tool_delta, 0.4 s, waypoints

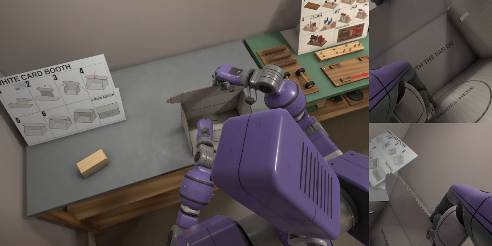R 110 739 575, -28 94 21, -75 -35 57, 0, tips 21 44 80, 16 54 126, 6 44 74, -10 40 66. L 82 949 521, 1 83 56, 0 56 -83, 0, tips 21 -44 80, 17 -50 125, 6 -43 75, -10 -40 66. Base. Camera 960, -1 87 49, 100 1 0

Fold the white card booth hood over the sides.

R527459517492509480500t500500500i502493498m500500500r500500500 L499504507498499500500t500500500i500504498m500500500r500500500 B500500500
